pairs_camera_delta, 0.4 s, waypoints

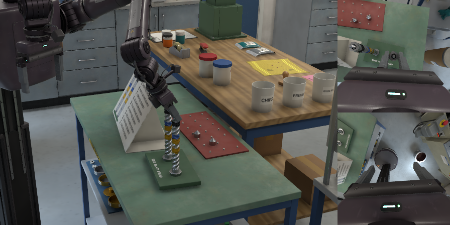R -343 -83 1330, 0 92 40, -58 33 -75, 110. L 24 12 1663, 46 72 53, 39 37 -84, 26. Base. Camera 924, 0 -92 -40

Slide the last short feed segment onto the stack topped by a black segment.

R: position x=+0 y=+0 z=+0 | L: position x=+0 y=+1 z=+0 rotation rx=+0.0 ry=+0.0 rz=+0.1 grip=+15 | base forward=+0 left=+0 turn_left=+0.0
